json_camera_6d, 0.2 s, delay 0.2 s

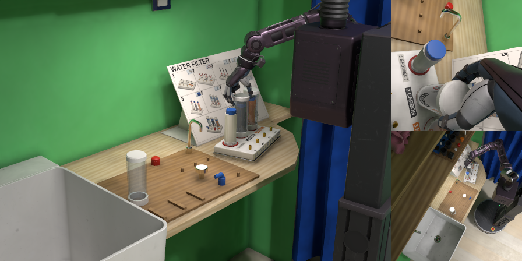R 155 -108 1827, 29 84 46, -95 32 1, 51, tips 12 6 104, 21 69 105, 6 70 105, -8 36 47, -18 35 43. Base. Camera 733, 0 -93 -36
{"arm": {"position": [0.155, -0.108, 1.827], "rotation": [0.136, 0.438, -0.889, -0.947, 0.321, 0.013], "gripper": 0.051, "thumb": [0.012, 0.006, 0.104], "index": [0.021, 0.069, 0.105], "middle": [0.006, 0.070, 0.105], "ring": [-0.008, 0.036, 0.047], "little": [-0.018, 0.035, 0.043]}, "base": [0.000, 0.000, 0.000]}

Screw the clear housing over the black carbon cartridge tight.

{"arm": {"position": [0.156, -0.109, 1.829], "rotation": [-0.136, 0.442, -0.886, -0.937, 0.234, 0.260], "gripper": 0.037, "thumb": [0.012, 0.023, 0.103], "index": [0.019, 0.059, 0.104], "middle": [0.005, 0.060, 0.103], "ring": [-0.008, 0.036, 0.047], "little": [-0.018, 0.035, 0.043]}, "base": [0.000, 0.000, 0.000]}
